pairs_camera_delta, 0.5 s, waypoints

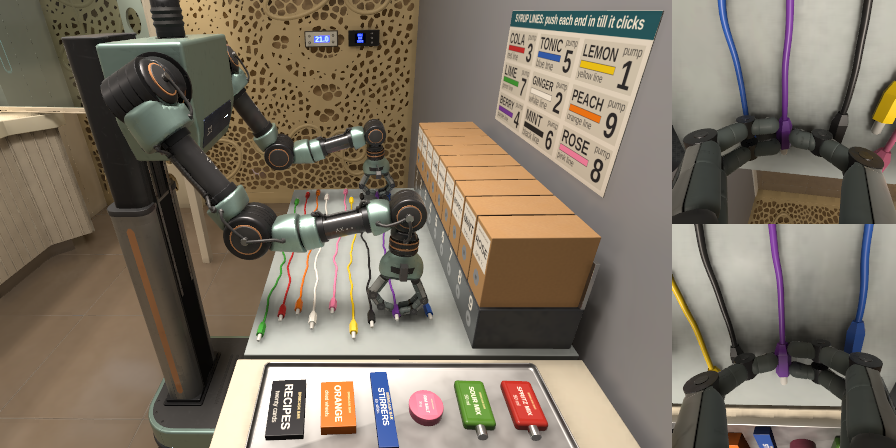R 131 190 858, -4 92 38, 100 5 -2, 10, tips 0 -15 129, 12 12 131, -12 12 130. L 148 -104 1406, 10 82 56, -99 7 7, 8, tips 0 14 128, 12 -13 130, -12 -11 128. Base. Camera 592, -3 -88 -47

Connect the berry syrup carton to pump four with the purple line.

R: position x=-2 y=-20 z=-11 rotation rx=-0.1 ry=+2.1 rz=-4.0 grip=-10 thumb thumb_x=+0 thumb_y=+6 thumb_z=-3 index index_x=+0 index_y=-5 index_z=-2 middle middle_x=+0 middle_y=-5 middle_z=-2 | L: position x=-1 y=-22 z=-12 rotation rx=+0.0 ry=+0.0 rz=-0.1 grip=-8 thumb thumb_x=+0 thumb_y=-3 thumb_z=-2 index index_x=+0 index_y=+4 index_z=-2 middle middle_x=+0 middle_y=+1 middle_z=+1 | base forward=+0 left=+0 turn_left=+0.0
